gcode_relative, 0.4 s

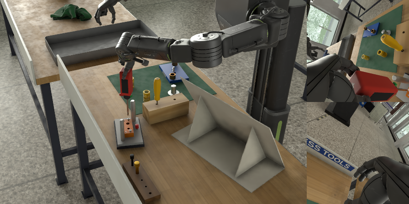R 524 -449 295, 0 0 -100, 99 -10 0, 45, tips 12 10 104, 20 68 105, 6 68 105, -9 34 56, -18 33 50. L 547 -9 267, 26 -15 -95, 50 87 0, 37, tips 12 -15 104, 20 -64 105, 6 -64 105, -8 -36 47, -18 -35 43. Base. Camera 873 1370 1093, -25 -79 -56, -95 31 -1

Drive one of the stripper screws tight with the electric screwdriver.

T1 G91 G1 X0.0 Y0.0 Z0.0 A0.0 B0.0 C0.0 S45.0
T2 G91 G1 X-0.3 Y0.1 Z-0.8 A0.0 B0.0 C0.0 S21.8
